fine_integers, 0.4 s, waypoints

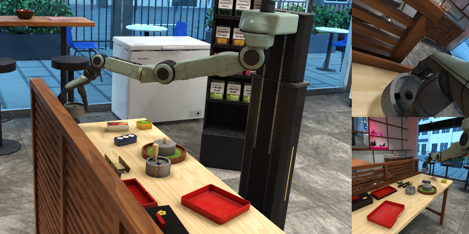R 542 -705 119, 0 1 -100, 75 -66 0, 93, tips 19 -2 150, 27 111 150, 5 110 150, -16 106 145. Camera 1600 1214 805, -64 -70 -31, -75 65 7
54172,-70521,11864,-28589,-12905,-37,9332,1864,-201,15005,2734,11077,14988,497,11007,14985,-1592,10571,14547

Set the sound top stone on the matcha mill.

54160,-70435,21341,-28592,-12910,-43,7847,1879,2629,15203,2632,8979,14992,573,9893,14899,-1595,10550,14547
